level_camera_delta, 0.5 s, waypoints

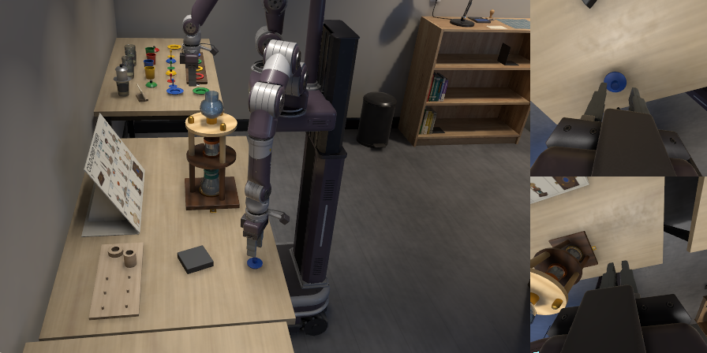R -244 742 1899, 0 100 0, -11 0 99, 13. L 26 1039 1259, 0 100 1, 35 -1 93, 42. Base. Camera 1103, 3 52 85, 100 -6 0

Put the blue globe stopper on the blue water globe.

R500500499 L503528491500500500500 B500500500
